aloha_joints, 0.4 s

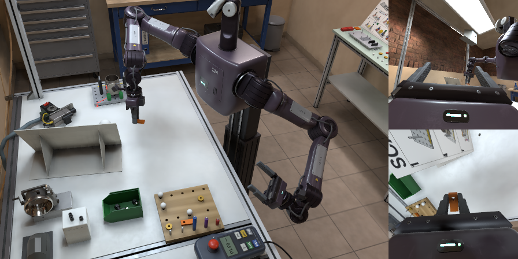R joints 118 55 -117 126 -67 8 22, 415 -168 227, 10 17 -98, -67 -72 -19, 21. L joints 121 140 -133 96 -39 101 -146, 252 447 317, 45 -69 57, -84 -55 0, 110. Torso joints 861. Base. Camera 958 1020 1282, -45 -61 -65, -82 57 3
[2.108, 2.445, -2.326, 1.668, -0.680, 1.768, -2.540, 1.00, 2.054, 0.966, -2.043, 2.194, -1.163, 0.144, 0.390, 0.20, 0.861, 0.000, 0.000, 0.000]

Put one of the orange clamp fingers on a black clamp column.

[2.114, 2.442, -2.329, 1.663, -0.681, 1.767, -2.539, 1.00, 2.132, 1.338, -2.044, 2.137, -1.208, 0.120, -0.103, 0.12, 0.861, 0.000, 0.000, 0.000]
